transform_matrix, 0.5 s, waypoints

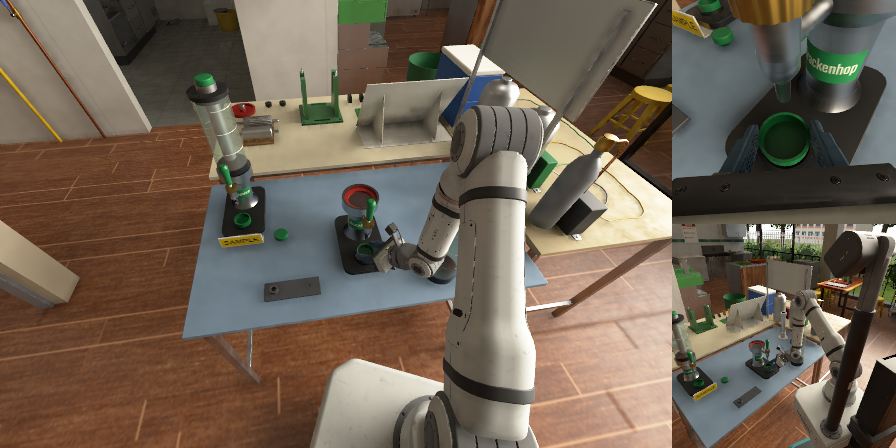R 517 213 812, 37 71 -60, 88 -47 -1, 55. Base. Camera -1 170 1544, 63 17 -76, 26 -96 0
matrix: 0.284 0.883 0.373 0.517 0.523 -0.469 0.711 0.213 0.803 -0.007 -0.596 0.812; gripper: 0.055
base: 0.000 0.000 0.000

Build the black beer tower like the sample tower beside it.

matrix: 0.294 0.883 0.366 0.517 0.543 -0.469 0.697 0.211 0.787 -0.006 -0.617 0.805; gripper: 0.045
